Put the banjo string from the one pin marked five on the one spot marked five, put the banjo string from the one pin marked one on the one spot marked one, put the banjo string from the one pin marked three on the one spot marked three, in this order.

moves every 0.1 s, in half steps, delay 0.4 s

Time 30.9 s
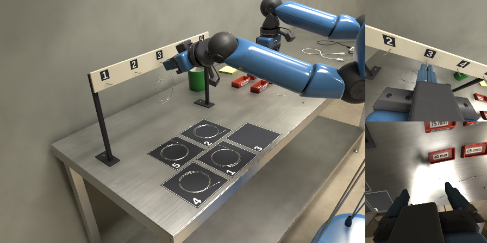C530 R574605529500600500567500574094e648563503 L483573474435537566567486573005e595571414

hold
hold
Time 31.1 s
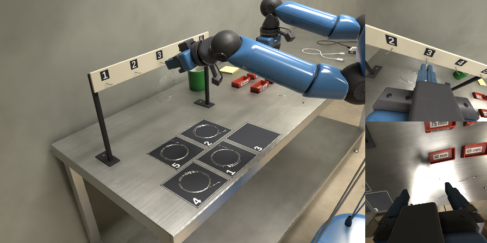C530 R574605529500600500567500574094e648563503 L485572472435537566567486573005e597572413

hold
hold
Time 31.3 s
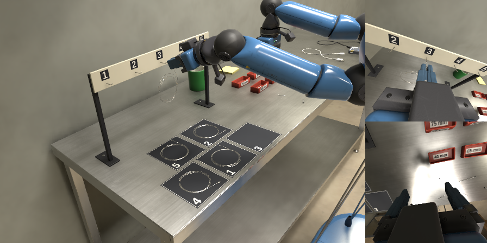C530 R574605529500600500567500574094e648563503 L487572471435537566567486573005e599572413

hold
L516500498495500497500
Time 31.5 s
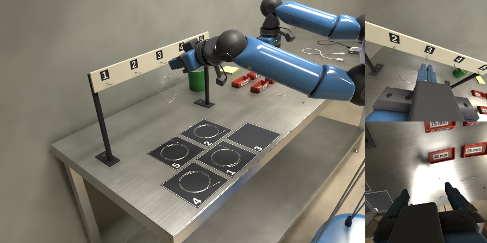C530 R574605529500600500567500574094e648563503 L487572470435537566567486573005e600572412

L532504495491500493500
L550510494486502488500
L564514494483502482500
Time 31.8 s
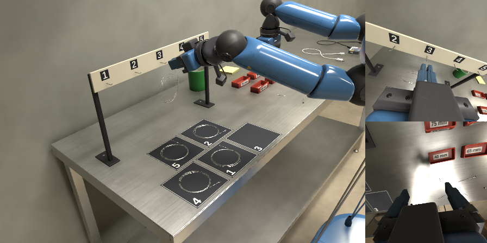C530 R574605529500600500567500574094e648563503 L487572470435537566567486573005e600572412

L576520494479502479500
L587528497474504478500
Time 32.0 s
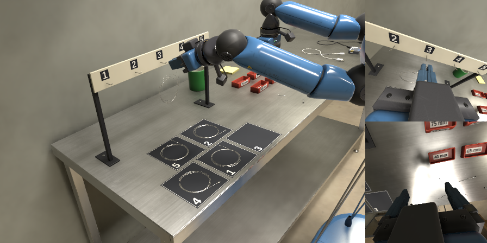C530 R574605529500600500567500574094e648563503 L488572470435539566566486573005e600573412

L589532498472504476500
L591534500472504476500
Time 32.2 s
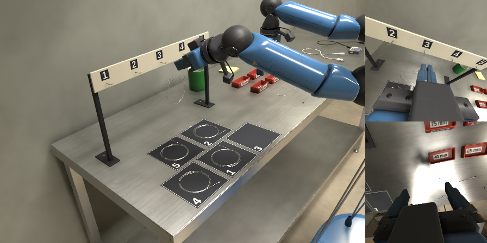C530 R574605529500600500567500574094e648563503 L494573469438545564566487574005e603573412

L591538502472504476500
L588542505474504476500
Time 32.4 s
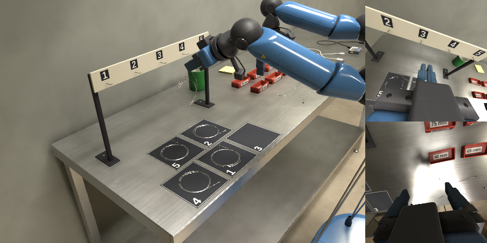C530 R574605529500600500567500574094e648563503 L502575469442554560566488574005e606573411

L586548505474504474500
L584552507472504474500
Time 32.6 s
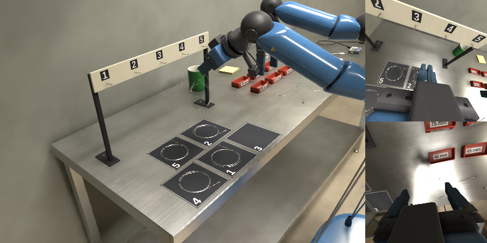C530 R574605529500600500567500574094e648563503 L512578468448565555566490575005e610574410

L578558508472504474500
L570564509472504474500
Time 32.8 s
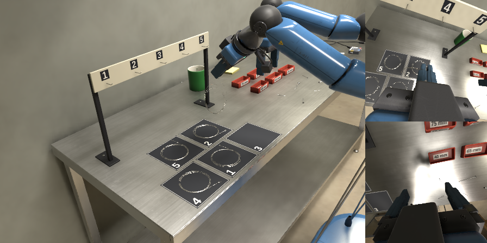C530 R574605529500600500567500574094e648563503 L522582468454575548566493575005e613574409

L552574510472502476500
L534582511474502476500
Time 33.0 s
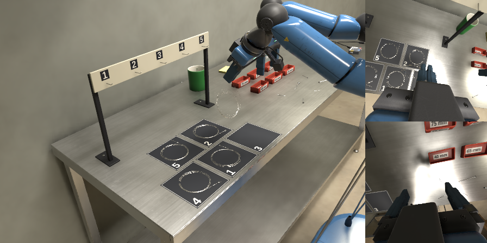C530 R574605529500600500567500574094e648563503 L531588469462583541566494574005e615574409

L518582511476504475500
L504576512479504479500
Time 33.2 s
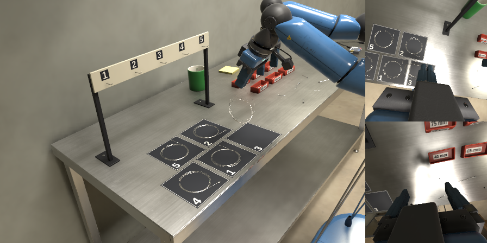C530 R574605529500600500567500574094e648563503 L540594470471590532567496574005e616574408

L498568510484502486500
L498560510491502491500
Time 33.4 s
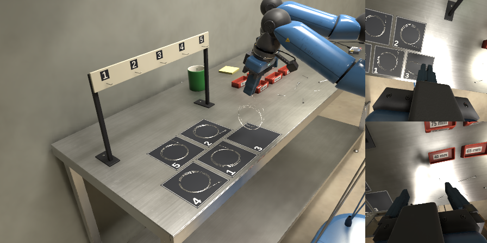C530 R574605529500600500567500574094e648563503 L546602471479595522567498574005e615574409

L500552510495502495500
L499544508
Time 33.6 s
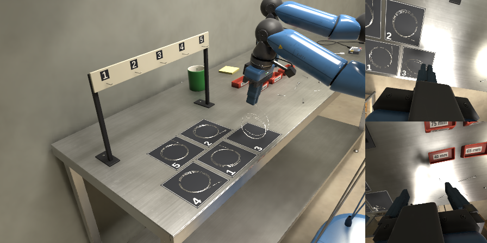C530 R574605529500600500567500574094e648563503 L548611472488599512568499573005e612574412

L499534506
L497526505
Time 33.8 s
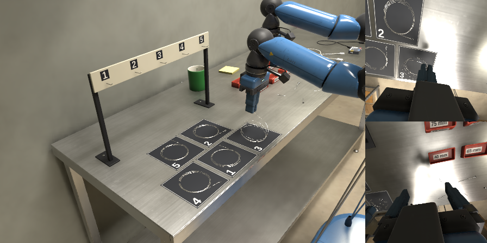C530 R574605529500600500567500574094e648563503 L548619473494600506569500573005e608573415

L497520505
L498514502500500502521
